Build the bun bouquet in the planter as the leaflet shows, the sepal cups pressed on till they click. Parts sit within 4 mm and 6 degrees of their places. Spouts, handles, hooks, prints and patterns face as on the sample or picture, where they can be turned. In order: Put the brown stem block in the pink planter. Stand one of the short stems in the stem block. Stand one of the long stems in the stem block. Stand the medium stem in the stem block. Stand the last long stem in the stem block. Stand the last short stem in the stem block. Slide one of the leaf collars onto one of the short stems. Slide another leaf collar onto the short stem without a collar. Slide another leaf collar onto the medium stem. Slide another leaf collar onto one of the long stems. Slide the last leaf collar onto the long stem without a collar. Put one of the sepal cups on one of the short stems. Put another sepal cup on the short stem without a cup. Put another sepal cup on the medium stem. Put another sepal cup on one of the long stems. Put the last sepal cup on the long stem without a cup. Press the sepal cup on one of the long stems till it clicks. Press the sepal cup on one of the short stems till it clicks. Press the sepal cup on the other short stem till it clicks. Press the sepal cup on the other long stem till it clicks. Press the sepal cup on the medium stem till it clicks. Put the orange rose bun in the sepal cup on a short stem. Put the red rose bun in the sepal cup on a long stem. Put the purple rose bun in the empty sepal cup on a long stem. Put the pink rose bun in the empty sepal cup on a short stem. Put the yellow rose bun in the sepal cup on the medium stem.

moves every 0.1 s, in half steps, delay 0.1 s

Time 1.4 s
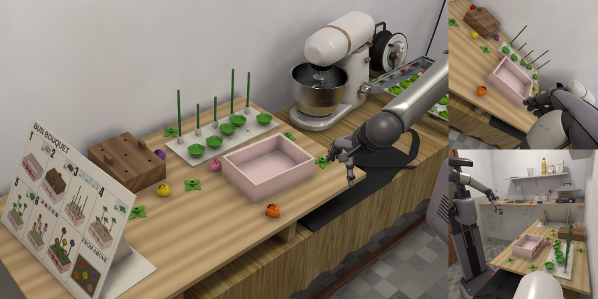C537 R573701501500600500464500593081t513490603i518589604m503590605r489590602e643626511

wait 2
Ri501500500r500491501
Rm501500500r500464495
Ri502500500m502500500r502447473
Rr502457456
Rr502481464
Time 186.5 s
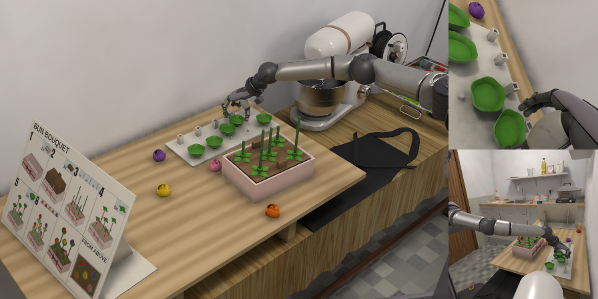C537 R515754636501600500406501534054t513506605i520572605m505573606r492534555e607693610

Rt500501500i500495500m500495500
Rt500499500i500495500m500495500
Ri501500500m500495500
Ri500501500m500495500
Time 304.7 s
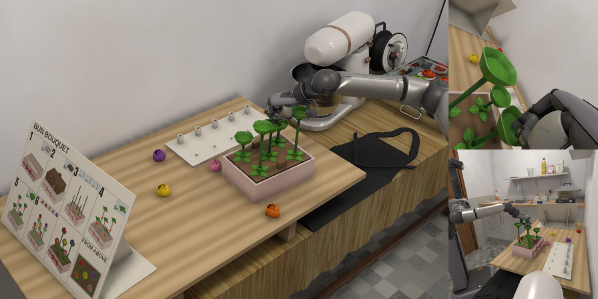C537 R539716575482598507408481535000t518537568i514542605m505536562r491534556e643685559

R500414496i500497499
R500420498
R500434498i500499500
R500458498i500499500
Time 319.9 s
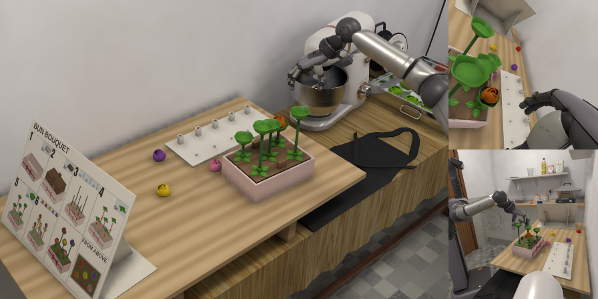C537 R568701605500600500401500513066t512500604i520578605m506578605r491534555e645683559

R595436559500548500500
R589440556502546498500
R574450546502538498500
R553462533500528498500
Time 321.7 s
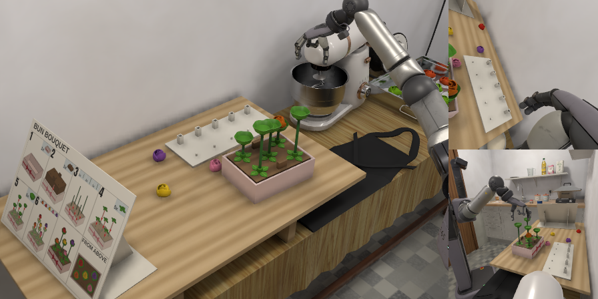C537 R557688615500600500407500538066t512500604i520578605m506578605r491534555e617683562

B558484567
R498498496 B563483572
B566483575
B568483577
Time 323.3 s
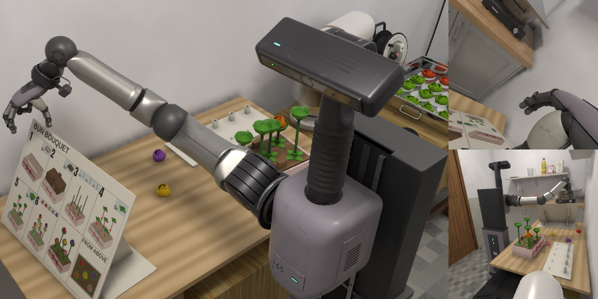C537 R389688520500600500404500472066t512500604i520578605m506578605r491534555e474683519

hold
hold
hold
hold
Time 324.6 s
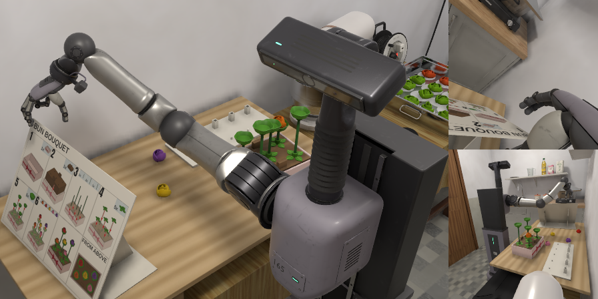C537 R401689531499600500401499484066t512500604i520578605m506578605r491534555e481693524

R537556614500532498500
R515574609500532498500
R497588602502532500500
R486602591502532500500
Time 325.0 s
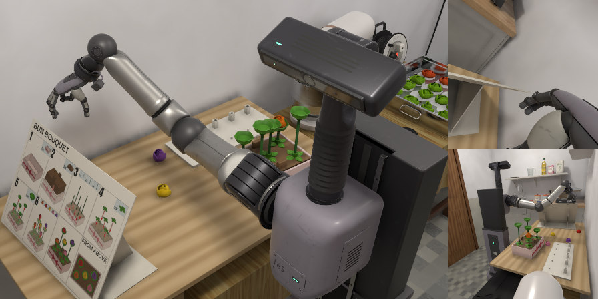C537 R407698549500600499400500502066t512500604i520578605m506578605r491534555e485698526

R478610579502532500500
R477618567502532500500
R475622555502532500500e500524492
R478628543502532500500e498528490
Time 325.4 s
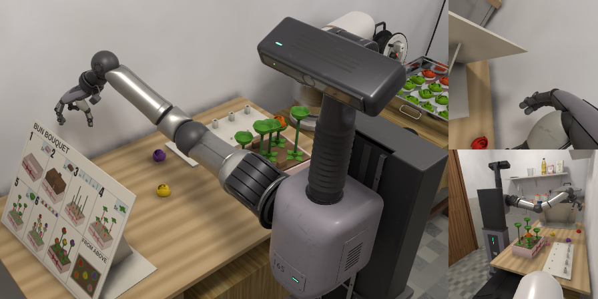C537 R404716562500600500402500519066t512500604i520578605m506578605r491534555e487701526

R480632533500530500500
R485632523500530500500
R491626516500528500500
R496602508502524502500
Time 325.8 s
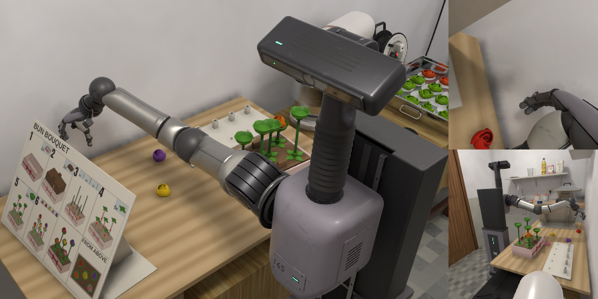C537 R400737568501600500407501536066t512500604i520578605m506578605r491534555e486705525

R500574502502518502500
R500544500
hold
hold
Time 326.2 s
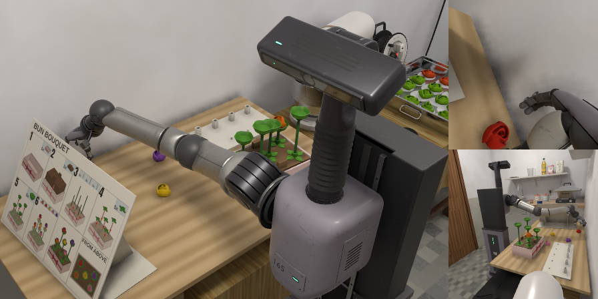C537 R400749569500600500410500545066t512500604i520578605m506578605r491534555e487708524

hold
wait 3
R502496496
hold
hold
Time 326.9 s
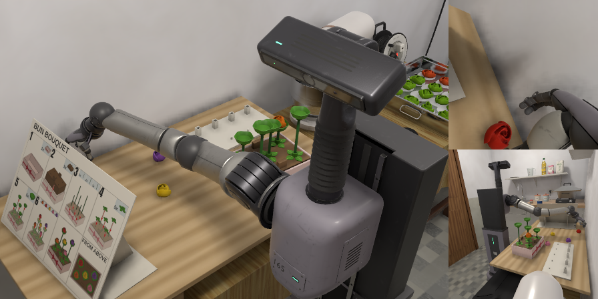C537 R400750569500600500411500545066t512500604i520578605m506578605r491534555e487708524

hold
R506508498t500505500i500496500m500496500
R510520498i500495500m500495500
R510534498498500498500t500505500i500495500m500495500
R506542496t500505500i500495500m500495500e502502498
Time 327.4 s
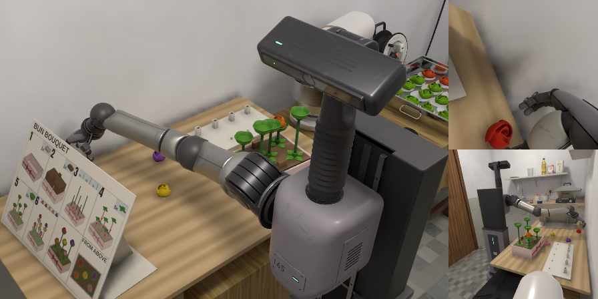C537 R401752569500600500411500545059t513504604i520574605m506575605r491534555e488709524

R502540496t500505500i500495500m500495500e498498500
R502534496500500500500t500505500i500495500m500495500e498498502
R502520498t500505500i500495500m500495500
Rt500505500i500495500m500495500
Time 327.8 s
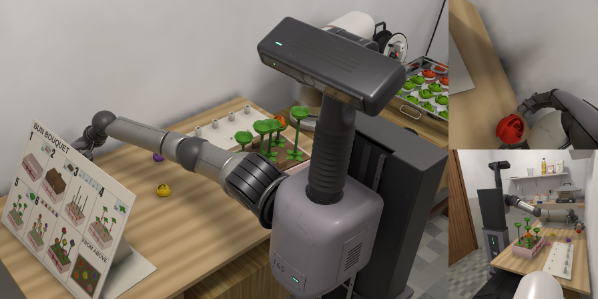C537 R401758569501600500411501545047t513509604i520569605m506569605r491534555e488709524

Rt500504500i500495500m500495500
Rt500504500i500495500m500495500
Rt500499500i500498500m500499500
Rt500504500m500499500
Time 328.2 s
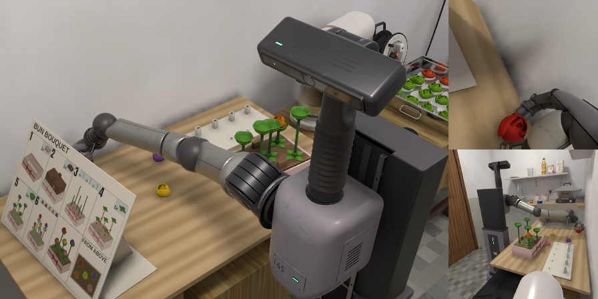C537 R401759569500600499411501545039t513513605i520564605m506564606r491534555e488709524

Rt500507499i500499499m500498499r500500498
Ri500498499m500497499
Ri500497499r500500497
Ri499496500m500496499
Rr500500498
Rr500501498
hold
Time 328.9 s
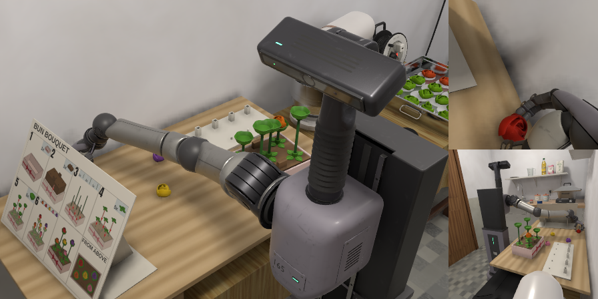C537 R401759569500600499411501545037t512514604i519563605m506563605r491534551e488709524

hold
R502484498
R504468498500502500500
R518440503500508500500t501506500i500497500r500501499
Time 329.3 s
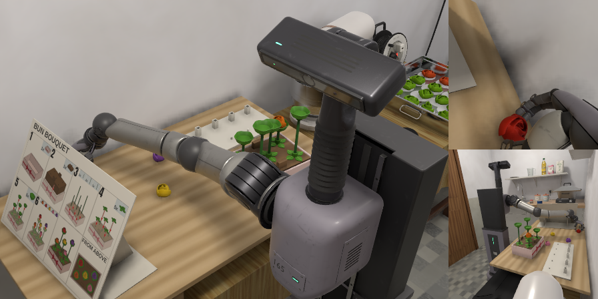C537 R401757569500600499411501545036t512514604i519562605m506563605r491535550e488709524

R534418510500514500500
R551398516502520500500e549494526
R565384521502522500500e551494526
R573378525502524500500e549494522
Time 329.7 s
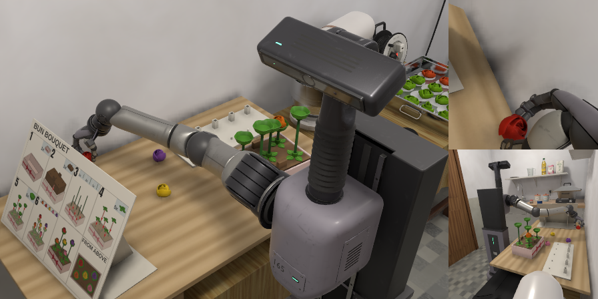C537 R408743571500600500415500553035t513515605i520562606m506563605r491536549e495708528

R577376528500526500500
R579376528500526500500
R579378528500526500500
R581380528500526500500
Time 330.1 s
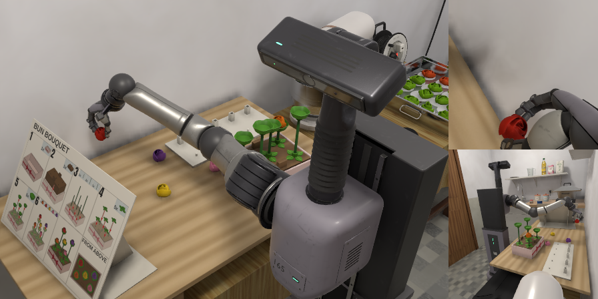C537 R420724576500600500423500564035t513515605i520562606m506563605r491536549e502706532

R581380528500526500500e515474513
R579382526500526498500t499506499i500496499m499496500e508470510
R575390524500524498500e511460513
R561410519500520498500e513458513
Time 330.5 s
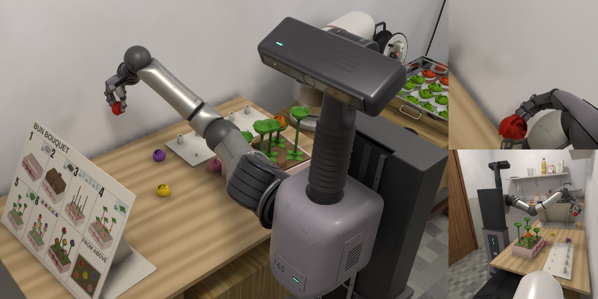C537 R432705581500600499433500574034t512515605i520561605m505562605r491536549e505701534

R545432514500516500500e519458513
R526460507e512472509
Re510484504
R504492498
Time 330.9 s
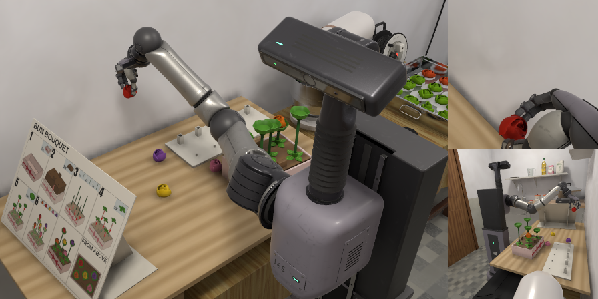C537 R438697583500600499438500579034t512515604i520561605m505561606r491536549e507696536

hold
hold
hold
B499503497
B497511486
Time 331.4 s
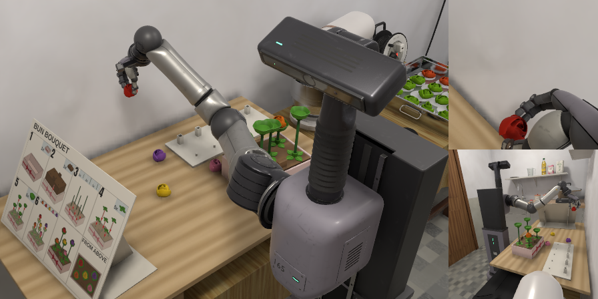C537 R438697583500600499438500579034t512515604i520561605m505561606r491536549e508695536

B494524471
B492537456
B490547444
B489555435
